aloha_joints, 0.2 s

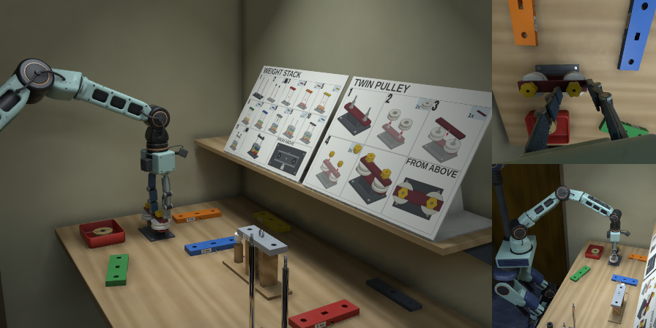R joints -22 54 -39 72 34 65 165, 642 9 94, 0 0 -100, -7 -100 0, 55. Torso joints 310. Camera -325 -1220 628, 72 65 -25, 67 -74 0
[-0.387, 0.945, -0.677, 1.254, 0.598, 1.137, 2.887, 0.40, 0.310]

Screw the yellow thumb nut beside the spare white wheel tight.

[-0.388, 0.945, -0.677, 1.254, 0.598, 1.137, 2.890, 0.44, 0.310]
